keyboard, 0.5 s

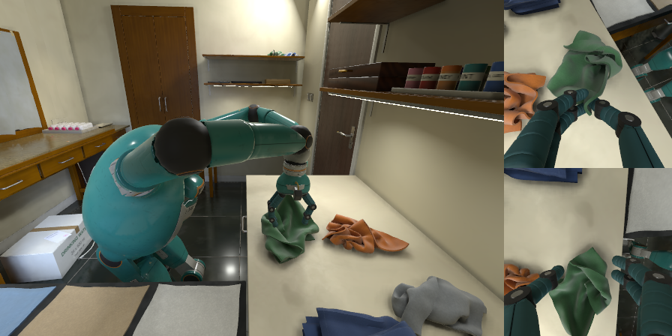R 114 369 557, 0 100 0, -100 0 -3, 69, tips 0 -44 145, 12 43 147, -12 42 147. L 164 401 813, -17 84 -51, -92 5 39, 0, tips 0 7 147, 12 -7 148, -12 -5 147. Base. Camera 1347, 0 36 93, 100 -1 0

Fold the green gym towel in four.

L> d1 r36 w31 i1 q3 l2
